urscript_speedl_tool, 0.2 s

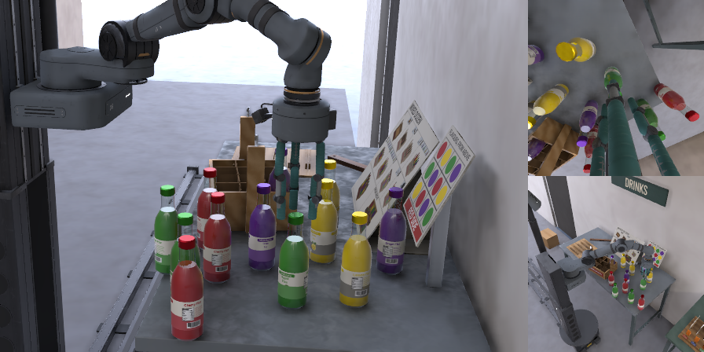R 72 470 1247, -1 100 0, 9 0 -100, 50. Base. Camera 660, 1 31 95, 100 -3 0

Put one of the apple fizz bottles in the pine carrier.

speedl(in_tool([0.009, -0.005, 0.091, 0.00, 0.00, 0.00]), a=5)
rq_move(156)
set_base([0.000, 0.000, 0.00])
